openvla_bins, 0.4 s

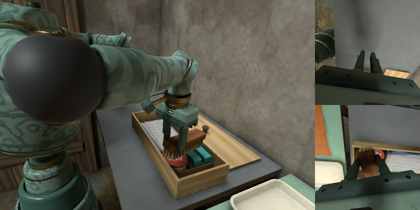R 47 106 517, -2 90 43, -67 -33 66, 45. L -185 -147 1039, -3 92 39, 92 -13 37, 16. Base. Camera 1263, 3 -92 -39

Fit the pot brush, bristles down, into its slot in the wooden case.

144 135 125 122 164 146 87 128 128 128 128 128 128 38 128 128 128
